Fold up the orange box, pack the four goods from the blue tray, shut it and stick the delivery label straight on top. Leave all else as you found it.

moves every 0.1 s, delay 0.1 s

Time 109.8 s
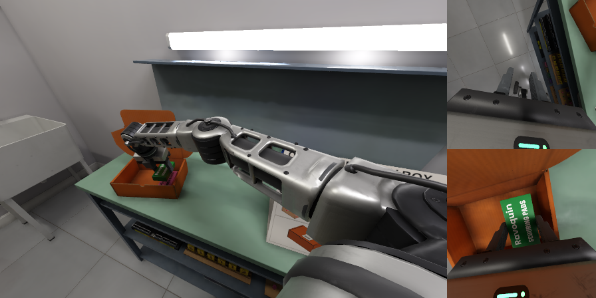C535 R437615366509595530599493492058e494547316 L401566255480594527580500559034e386516173 E463534

R501521502500500500513
R500511501
hold
hold
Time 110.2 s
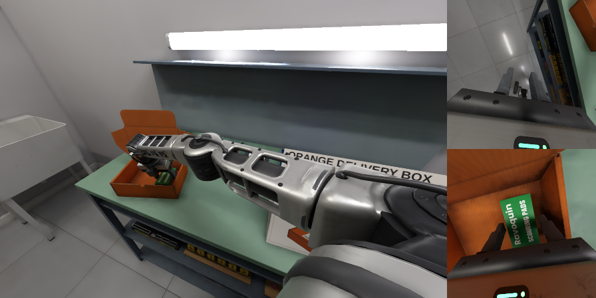C534 R437621366509595530599493492071e492551313 L401566255480594527580500559034e386516173 E463534

R501496501
R500478501
R502460500501501500500
R511455497505505498500
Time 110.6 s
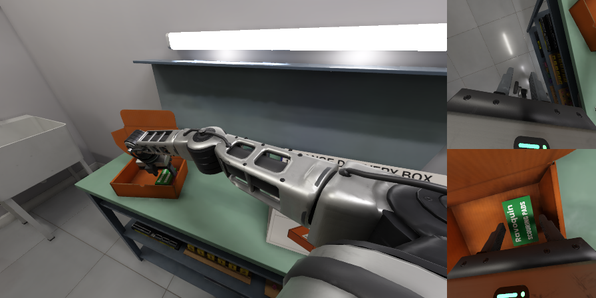C535 R438612367509595531599493491071e496545318 L401566255480594527580500559034e386516173 E463534

R522462495509510494521
R534474495513515492500
R543484494517519492525
R551489495519521493500
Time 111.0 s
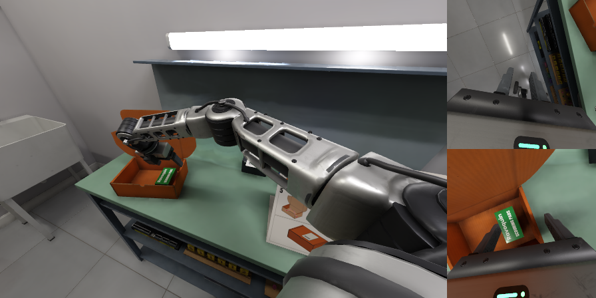C534 R451599364526586545594487469104e506534325 L401566255480594527580500559034e386516173 E463534

R555490497519522494500
R558492500518521496500
R559494502517520498500
R560496504515519500500
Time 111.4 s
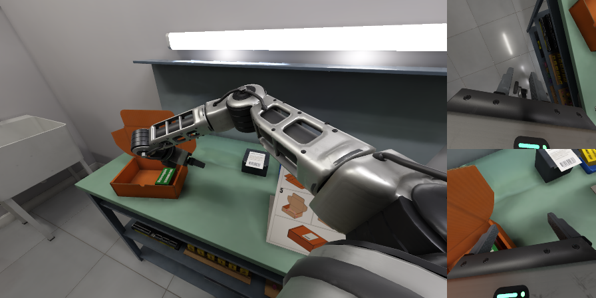C535 R476595364546569555579496439104e518530331 L401566255480594527580500559034e386516173 E463534

R559497505513517502500
R559499506511516504500
R558500507510516505500
R557501508508515506500
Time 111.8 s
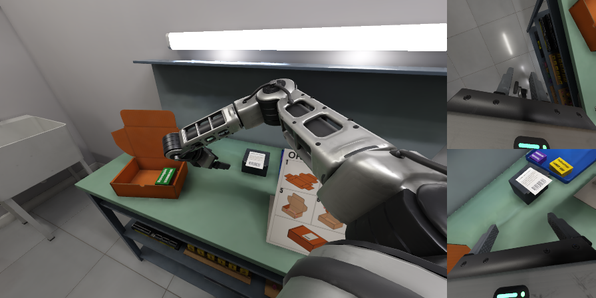C535 R502594367556563554561513422104e536529335 L401566255480594527580500559034e386517173 E463534

R557502509507515507500
R556503509506515508500
R556505509504516509500
R555506509502517511500
